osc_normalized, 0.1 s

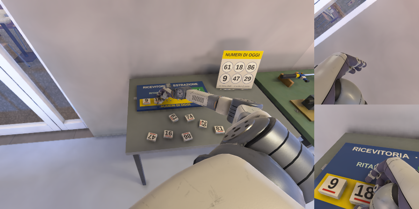R 606 -469 44, 35 53 -77, 83 -56 0, 32, tips 15 14 124, 15 79 125, 6 43 73, -10 42 63, -22 40 57. L 528 48 594, 21 -97 11, -98 -21 -4, 96, tips 15 12 123, 21 -106 124, 4 -106 125, -13 -107 122, -28 -104 102. Base. Head -40 48. Camera 111 -50 711, 52 -43 -74, -64 -77 0

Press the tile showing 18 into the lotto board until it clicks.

[0.025, -0.018, 0.015, -0.026, 0.023, 0.001, 0.34, 0.000, 0.000, 0.000, 0.000, 0.000, 0.000, 0.000, 0.000, 0.000, 0.000, 0.000, 0.000, 0.000, 0.000, 0.000, 0.000, 0.000, 0.000, 0.000, 0.000, 0.000, -1.00, 0.000, 0.000, 0.000, 0.000, 0.000, 0.000, 0.000, 0.000, 0.000, 0.000, 0.000, 0.000, 0.000, 0.000, 0.000, 0.000, 0.000, 0.000, 0.000, 0.000]
